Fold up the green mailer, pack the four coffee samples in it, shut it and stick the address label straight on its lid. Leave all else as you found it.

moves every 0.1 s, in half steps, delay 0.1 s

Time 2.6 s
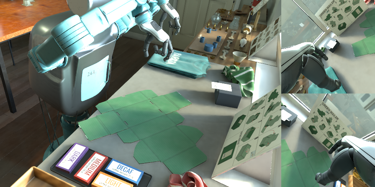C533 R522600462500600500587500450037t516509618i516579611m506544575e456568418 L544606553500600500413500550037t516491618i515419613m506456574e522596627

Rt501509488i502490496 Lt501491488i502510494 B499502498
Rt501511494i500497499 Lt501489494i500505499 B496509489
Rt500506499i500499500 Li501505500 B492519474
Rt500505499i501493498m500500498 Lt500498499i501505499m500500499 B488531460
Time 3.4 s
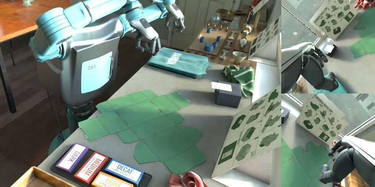C533 R510600467500600500573500432018t517523606i517569607m507544574e436568439 L551606551500600500426500568019t516478606i517430608m507456574e547596628

Rt500501500i500501500m499500500 Lt500497499i500504499m499500499 B480553432
Rt500500501 Lt501499500i499500500m499500500 B482549436
Rm500500501 Li500499500 B484543444
Lt500500501 B487534454
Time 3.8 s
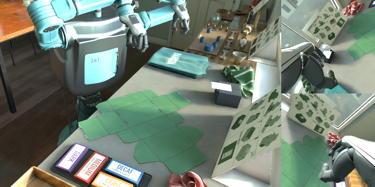C533 R501600475500600500559500419017t517524606i517569607m506544574e422568461 L558606549500600500441500581016t517475606i517431607m506456574e568596625

B490524467
B494513482
hold
hold
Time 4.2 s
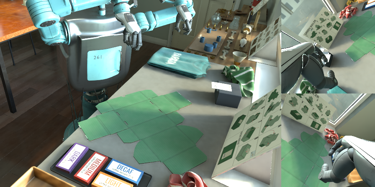C533 R498600477500600500553500415017t517524607i517570607m506544574e418568469 L560606547500600500447500585017t517475607i517430607m506456574e575596622

hold
hold
hold
hold
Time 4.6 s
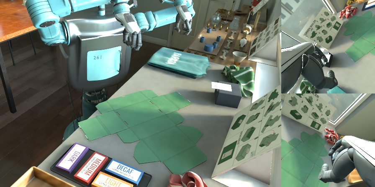C533 R498600477500600500553500415017t517524607i517570607m506544574e418568469 L559606547500600500447500585017t517475607i517430607m506456574e575596622

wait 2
R500502500 L500502500
Re498494499 Le498494505
Re497488501 Le495488511
R500500500e496484500 Le494486513
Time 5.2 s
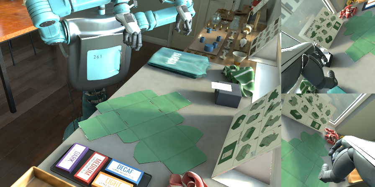C533 R498600477500600500553500415017t517524607i517570607m506544574e418568469 L560606547500600500447500584017t517475607i517430607m506456574e575596623

Re496484500 L500502500e493486515
Re495482502 Le493480516
R500504500e495480502 L500502500e492480518
Re495478502 Le492478518
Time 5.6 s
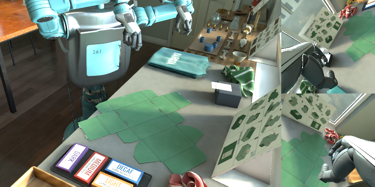C533 R498601477500600500553500415017t517524607i517570607m506544574e417564469 L560606547500600500446500584017t517475607i517430607m506456574e574592626

Re496478500 Le492476518
Re495476502 Le492474518
Re497476503 Le492472518
R500500500e497476503 Le492472518
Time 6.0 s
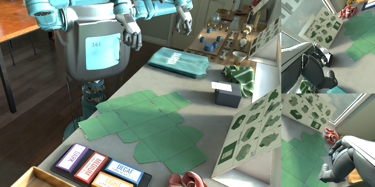C533 R498601477500600500553500415017t517524607i517570607m506544574e416558470 L559606547500600500446500584017t517475607i517430607m506456574e572585631

R500500500e497476503 Le493470516
Re497476503 Le493470516
Re497476503 L500498500e493470515
R500498500e498480504 Le494474513
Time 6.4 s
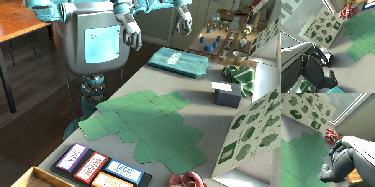C533 R498601477500600500553500415017t517524607i517570607m506544574e416552470 L559606547500600500446500584017t517475607i517430607m506456574e570579634

Re499484502 Le495478511
Re499486502 Le497482507
Re499490502 L500498500e498486505
Le498492504
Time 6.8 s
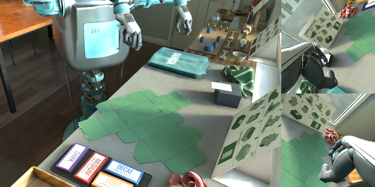C533 R498600477500600500553500415017t517524607i517570607m506544574e415550471 L559606547500600500446500584017t517475607i517430607m506456574e569575635

L500498500
hold
hold
hold
L487518461500516500500
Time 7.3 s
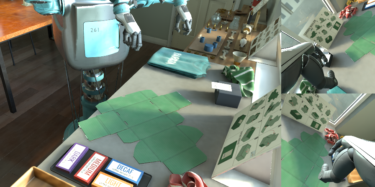C533 R498601477500600500553500415017t517524607i517570607m506544574e415549471 L559606547500600500446500584017t517475607i517430607m506456574e569574636

L476538423500534500500
L470550407500540500500
L470548407500540500500
L470548407498542499500
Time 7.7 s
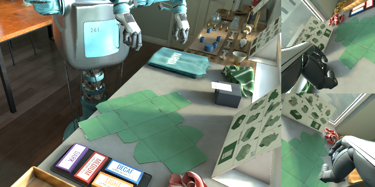C533 R498600477500600500553500415017t517524607i517570607m506544574e415549471 L554615529500600501470499595017t517475607i517430607m506456574e574567620

L468548406497542501500
L470550407497540501500
L471548405498540499500
L471548405498540499500
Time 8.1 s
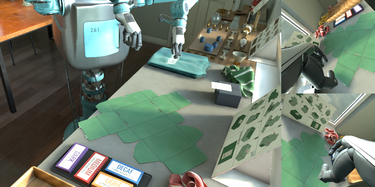C533 R498600477500600500553500415017t517524607i517570607m506544574e416549471 L548624512500600501496499600017t517475607i517430607m506456574e575565605

L470548407497542501500
L470548407497542501500
L471548405498540499500
L469548404498540499500
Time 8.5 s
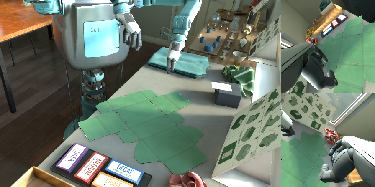C533 R498600477500600500553500415017t517524607i517570607m506544574e416549471 L541635490500600501530499595017t517475607i517430607m506456574e572570578

L473544411498538499500
L482528443498524499500
hold
hold
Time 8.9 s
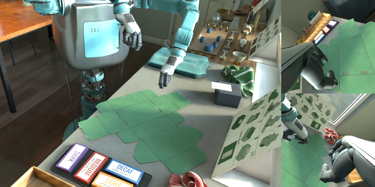C533 R498600476500600500553500415017t517524607i517570607m506544574e415549471 L537642477501600501547499588017t517475607i517430607m506456574e567577565

hold
hold
R501502503503500499500
R503510512510498498500 L500500500
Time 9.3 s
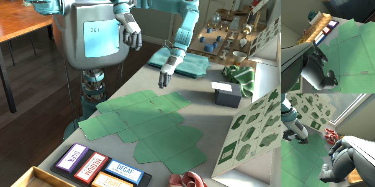C533 R498600477500600501553501415017t517524607i517570607m506544574e415549471 L537641477501600500546500589017t517475607i517430607m506456574e567577565

R507520523519498498500e498510495
R508528535528498495500e498512495
R513532550538498493500e498524490
R515536564549498489500e495534487
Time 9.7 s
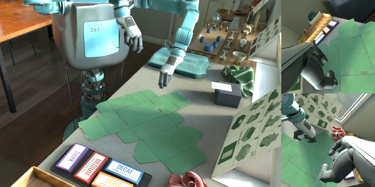C533 R500606485503598521555515418017t517524607i517570607m506544574e415553469 L537641477501600500546500589017t517475607i517430607m506456574e567577565

R516532575559500487500e495538487
R518524585568504485500e493540486
R523512590577508485500e489544486
R527496589587514483500e489552486
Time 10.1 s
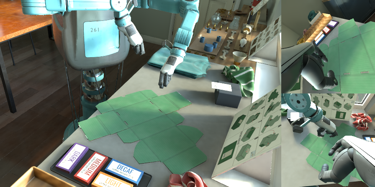C533 R504610502512581558556542429017t517524607i517570607m506544574e414559467 L537641477501600500546500589017t517475607i517430607m506456574e567577565

R531478582594522481500e484558486
R537460563600530482500e482564487
R542440539606538485500e484566491
R544424514613548488500e481570494
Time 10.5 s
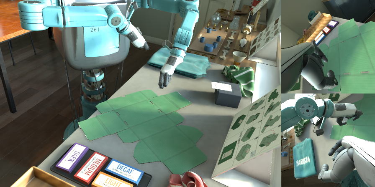C533 R513600520537514592553578467017t517524607i517570607m506544574e411574464 L537641477501600500546500589017t517475607i517430607m506456574e567577565

R544406489625556495500e479568497
R540394465637556503500e482566501
R531402437647554510500
R518426407654550515500
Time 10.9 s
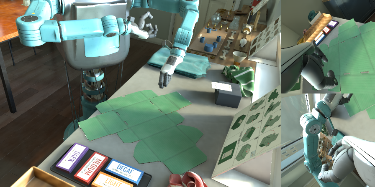C533 R523576511569442544550582529017t517524607i517570607m506544574e408587464 L537641477501600500546500589017t517475607i517430607m506456574e567577565

R506460386655546516500
R492500378655544516500e479566512
R480538379655542518500e478562514
R470570392651542516500e479560517
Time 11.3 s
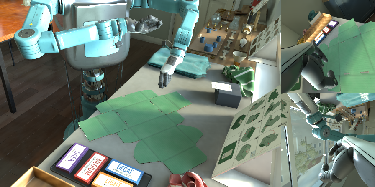C533 R523574486576449461560532573017t517524607i517570607m506544574e404597466 L537641477501600500546500589017t517475607i517430607m506456574e567577565

R457598410644542517500e478556519
R447614432636542516500e476552520
R438622457627542516500e475548522
R434622481618544516500e477544522
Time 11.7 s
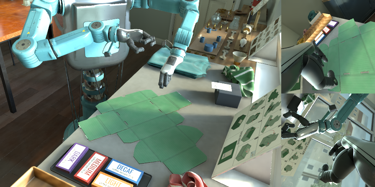C533 R512598467558525423580470551017t517524607i517570607m506544574e399608469 L537641477501600500546500589017t517475607i517430607m506456574e567577565

R429618501606544518500e479538521
R426608517594544521500
R426596528582540522500
R430580534571538522500
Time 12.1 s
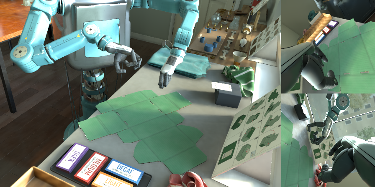C533 R494627470526586456593466489018t517524607i517570607m506544574e393619475 L537641477501600500546500589017t517475607i517430607m506456574e567577565

R434566534561536521500
R440552534551530519500
R448542531540524518500
R459530527530520516500
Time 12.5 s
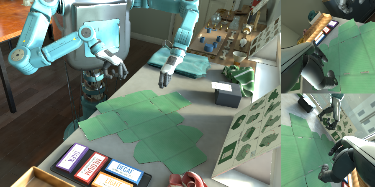C533 R480640479507599489590489458018t517524607i517570607m506544574e389622478 L537641477501600500546500589017t517475607i517430607m506456574e567577565

R469520519521516512500
R481514513514510508500
R490506507
hold
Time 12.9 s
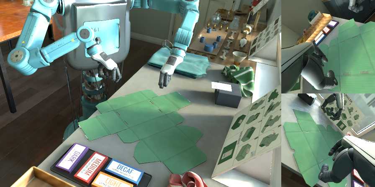C533 R475643482500600500587500451018t517524607i517570607m506544574e388623479 L537641477501600500546500589017t517475607i517430607m506456574e567577565

R501500498500500500500
R501500498
hold
R511510514499506497500 L490514489500502500500
R532530541496514494500 L471538472500506500500
R543550559494520493500 L458556457501508503500e464532449
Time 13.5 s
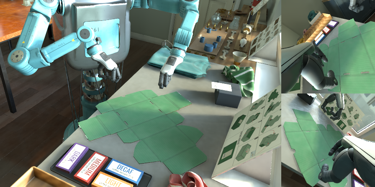C533 R476644483501600499586499449018t517524607i517570607m506544574e389624480 L536642477501600500547500588017t517475607i517430607m506456574e566578564

R544558562493524490500 L454560452499508502500
R537566550492524490500 L457562459500508500500
R524576533492522490500 L463566466500506500500
R511576518493520492500 L476564476498506499500
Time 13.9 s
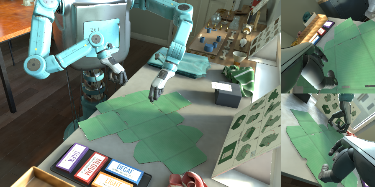C533 R485658496507600493575490434018t517524607i517570607m506544574e398638492 L526657467499600501553500585017t517475607i517430607m506456574e555589551

R503568508494516493500 L488558488498506499500
R499546502496512494500 L497550497
R497522501 L500548500
L500542500
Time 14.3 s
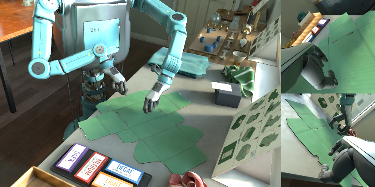C533 R486670497511599489567485427018t517524607i517570607m506544574e396642498 L524668464500600500555500583017t517475607i517430607m506456574e551596549

L502534501
L502526501
L500524500
L500522500
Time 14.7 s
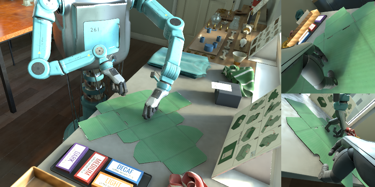C533 R486670497511599489567484427018t517524607i517570607m506544574e396642498 L524675464499600500555500583017t517475606i517430607m506456574e548601548

Lt500501500i499500501
Lt500501501
L499520502i499500502
hold
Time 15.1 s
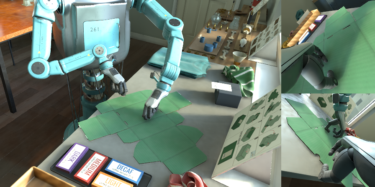C533 R486670497511599489567484427018t517524607i517570607m506544574e396642498 L524675464500600500555500583017t517476605i517431606m506456574e548601548

Li499499503
R502500496 Lt500500502i499498503
R503500493
Li499497503
Li499497503
Lt501501502
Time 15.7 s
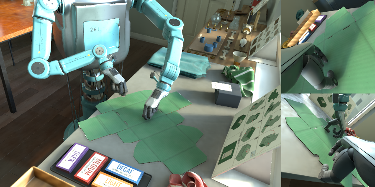C533 R486670497511599489567484427018t517524607i517570607m506544574e396642498 L524675464500600500555501583016t517476606i517432607m506456574e548601548

Li499496503
R501504498
R501516498503500503500 L501526503
R501528498506500507500 L501530503i499495504
R502528496506500507500
R502524495505500504500e504498495 Lt500501503i498495504
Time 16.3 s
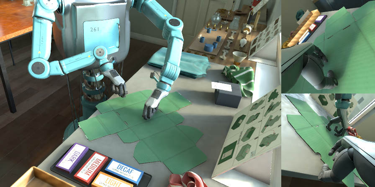C533 R486674497508599491567488427018t517524607i517570607m506544574e396642499 L524675464500600499555501583016t517476606i517432607m506456574e548602548

R508514486 Li498494504
R512508479
R514508474
R514506474 Li498493504
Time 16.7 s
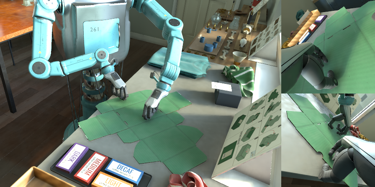C533 R487675495507599492567490427017t517525606i517570607m506544574e397642497 L524675464500600499555501583016t517476606i517432607m506456574e548602548

R511506481
R507506484
R506502487498500499500 Li498493504
R506496487495500496500t500502500 Li498492504
